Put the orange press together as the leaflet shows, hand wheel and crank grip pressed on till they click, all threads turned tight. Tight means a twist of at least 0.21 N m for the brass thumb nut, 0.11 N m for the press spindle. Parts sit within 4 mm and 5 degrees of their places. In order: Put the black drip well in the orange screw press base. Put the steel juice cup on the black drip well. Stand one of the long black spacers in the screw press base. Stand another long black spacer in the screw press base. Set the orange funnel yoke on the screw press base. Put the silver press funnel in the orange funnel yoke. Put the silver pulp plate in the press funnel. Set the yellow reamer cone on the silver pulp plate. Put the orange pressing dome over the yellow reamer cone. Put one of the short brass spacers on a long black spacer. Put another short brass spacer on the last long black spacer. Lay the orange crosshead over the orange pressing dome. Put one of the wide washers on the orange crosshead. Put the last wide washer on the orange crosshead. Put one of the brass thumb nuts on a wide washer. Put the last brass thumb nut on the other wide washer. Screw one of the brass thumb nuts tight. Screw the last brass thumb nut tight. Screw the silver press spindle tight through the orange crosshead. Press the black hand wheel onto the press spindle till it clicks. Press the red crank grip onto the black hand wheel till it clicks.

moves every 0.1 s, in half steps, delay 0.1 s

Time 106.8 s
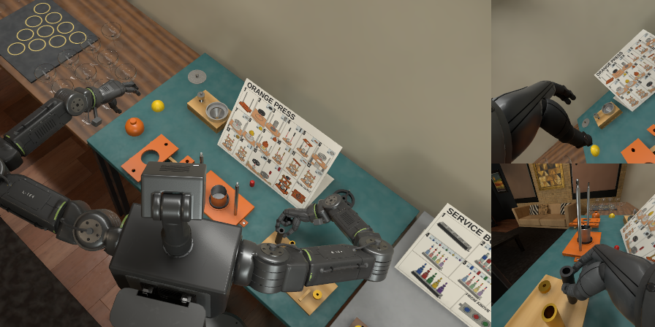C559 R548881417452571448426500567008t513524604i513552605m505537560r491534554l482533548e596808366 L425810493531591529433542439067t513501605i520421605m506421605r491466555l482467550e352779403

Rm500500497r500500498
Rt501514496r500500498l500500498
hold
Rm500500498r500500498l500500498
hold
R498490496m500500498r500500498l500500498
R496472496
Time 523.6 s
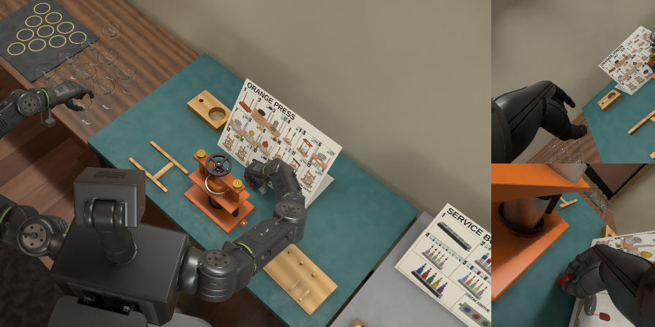C559 R526897473500600500426500568011t513526604i520550606m505549605r492534553l483533548e543815393 L393810491531591528433542439023t513485604i512436605m506464562r492466555l482467550e321779399

Rt501510497i499493498r500500498l500500498
hold
Rr500500498l500500498
R496492494t501511497r500500498
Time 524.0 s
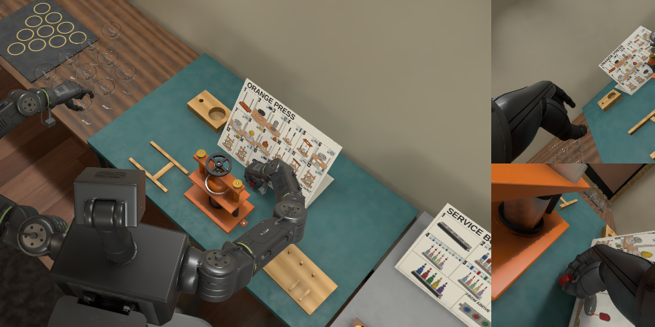C559 R526897473500600500426500568011t513526604i520549606m505549605r492533551l482533546e543815393 L393810491531591528433542439023t513485604i512436605m506464562r492466555l482467550e321779399

R496476494i498493497l500501498
R497454492r500501498
R499422484t502511497i498492497
R502396472500502500500l500501499e550438478
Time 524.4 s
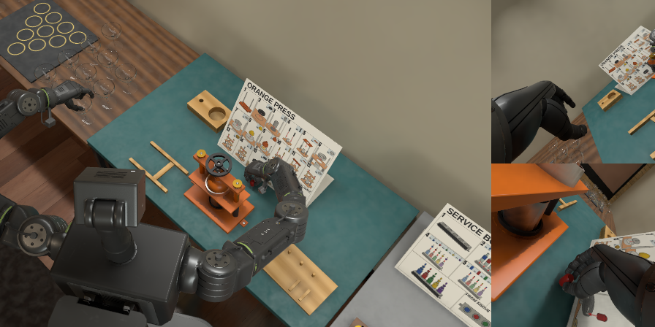C559 R526895473500600500426500568011t512526604i520549605m505549605r492534549l482534544e544813393 L393810491531591528433542439023t513485604i512436605m506464562r492466555l482467550e321779399

R504376457t502513496m500496498r499501499
R506364447500504500500
R505358441r499501500l500501500
R505354437500504500500i498491497r500501500e553424437
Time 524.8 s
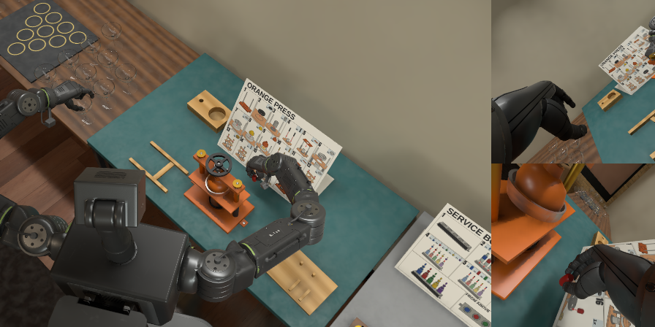C559 R527879469500600501427500568010t512526604i520550606m505549604r491535547l482535543e555801386 L393810491531591528433542439023t513485604i512436605m506464562r492466555l482467550e321779399

R503354438e543428442
R497352442
R482354449498502500500
R464354457
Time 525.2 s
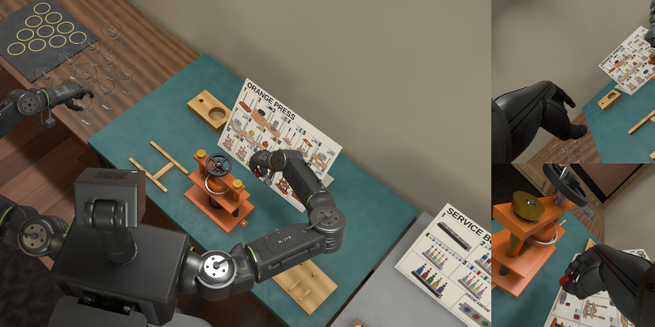C559 R528857460501600502428499570010t512526604i520550606m505549604r492536547l482535543e563788375 L393810491531591528433542439023t513485604i512436605m506464562r492466555l482467550e321779399

R445358465498502500500
R431360470498504500500e500454496
R423364468500508500500e496448500
R415374467500512500500
